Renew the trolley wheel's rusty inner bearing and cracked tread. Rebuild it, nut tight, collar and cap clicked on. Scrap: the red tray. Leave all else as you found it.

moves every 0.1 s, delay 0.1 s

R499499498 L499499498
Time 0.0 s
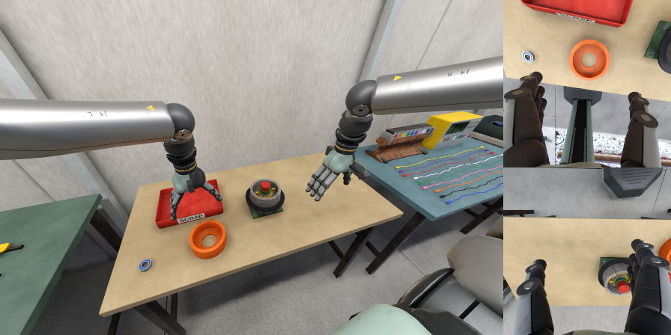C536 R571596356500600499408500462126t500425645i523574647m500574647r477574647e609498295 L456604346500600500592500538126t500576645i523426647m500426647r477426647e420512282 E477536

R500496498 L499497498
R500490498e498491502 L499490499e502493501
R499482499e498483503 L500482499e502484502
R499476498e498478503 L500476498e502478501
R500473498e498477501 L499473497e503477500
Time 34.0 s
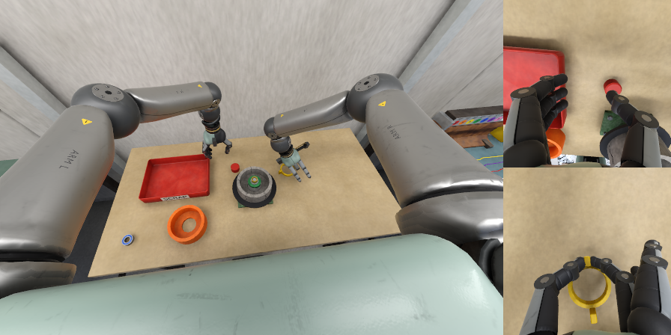C556 R556669368545588514538496407002t500490643i523589640m500510646r477578645e567552330 L463652378497600501599503512060t500539645i523462646m500462647r477462646e435547316 E493556

R499510501497500499500
R500508499e496513499
R500506498e501512498
R500505498e498512499
R500503499e498508499
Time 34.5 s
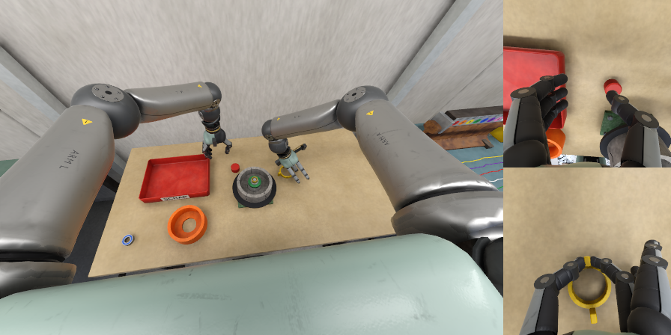C556 R556673368546588512537493408002t500490643i523589640m500510646r477578645e565557330 L463652378497600501599503512060t500539645i523462646m500462647r477462646e435547316 E493556

hold
hold
hold
hold
Rt500517491m500469482 L503496493500500499500t500496500i500503500m500504500r500503500
Rt500499500m500499500 L506493487500500498500t500493500i500507500m500507500r500507500
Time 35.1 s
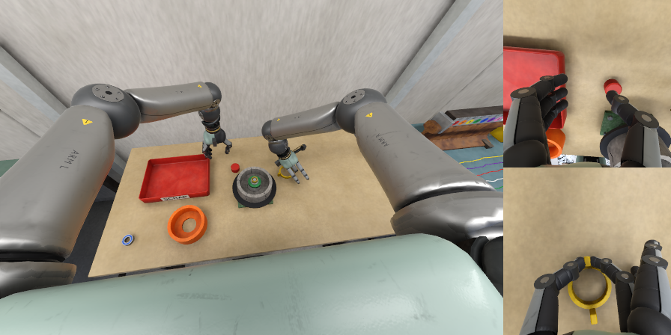C556 R556674369545588512537493408002t500490643i523589640m500510646r477578645e565558330 L463652378497600500599503512060t500539645i523462646m500462647r477462646e435547316 E493556

Rm500500501 L511489477500500497500t500490500i500510500m500510500r500510500
Rm500501500 L517484467500500495500t500489500i500511500m500511500r500511500
Rt500500499 L521480460501500494500i500507500m500507500r500507500
Rm500500499 L523478457501500493500t500489497i500505499m500505499r500505499
Rt500496500i500501499m500504499r500502499 L524478455500500493500t500499500i500501500m500501500r500500501
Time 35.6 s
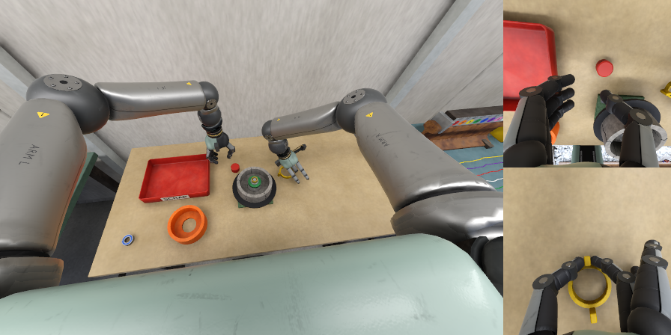C556 R556674369545588512537493408008t500487644i523589640m500512647r477578645e566558330 L471645365504600501599496512037t500528645i523474646m500474647r477474646e422541314 E493556

R500498499t500491501i500507495m500508499r500512494 L525479455500500493500t500498500i500503500m500504500r500503500
R500493499t500491501i500509493m500508499r500517490 L525481454500500493500t500494499i500503500m500503500
R501487499t500495501i500508494m500505500r500516490 L524485455500500493500t500478492i500511497m500511497r500511497
R501479499i500504497m500501501r500512491 L519501465500500495500t500499500i500501500m500501500r500502500
R500470498i500504497r500508494 L513518476500501496500t500495499i500503500m500504500r500504500
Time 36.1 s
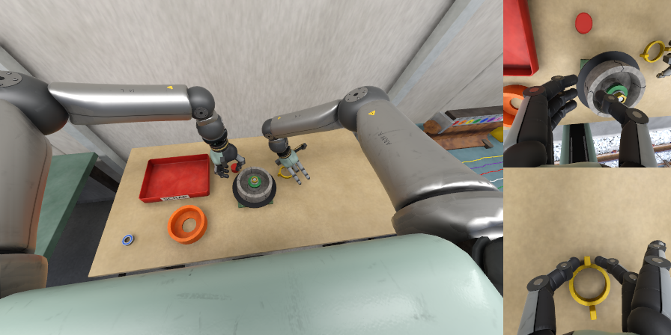C556 R556670369546588512538493408024t500479644i523594637m500520646r477595635e567555330 L486635339518598503598482512015t500514641i523481645m500481645r477481645e409540310 E493556

R500461499i500504497r500505496 L506528488t500510504i500497502m500497502r500497502
R502457499i500504496 L502530497r500498501
R517464501i500504496r500501499 L500523499
R533477503 L500514499
R544490504i500503498 L500506499m500499500
